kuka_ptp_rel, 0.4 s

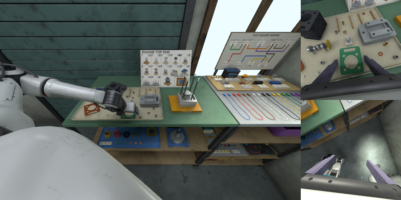R joints -28 129 46 102 -54 93 -142, 404 -302 299, 0 0 -100, 0 -100 0, 128. L joints 95 82 -120 131 -140 68 92, 416 399 20, 45 24 -86, 48 -88 0, 105. Torso joints 390. Base. Head 34 42. Camera 139 47 506, 62 42 -67, 56 -83 0

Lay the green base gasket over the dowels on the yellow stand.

L: PTP_REL {A1 -0.08, A2 -0.19, A3 0.06, A4 0.04, A5 -0.07, A6 0.27, A7 0.36}
L: GRIP(81.3)
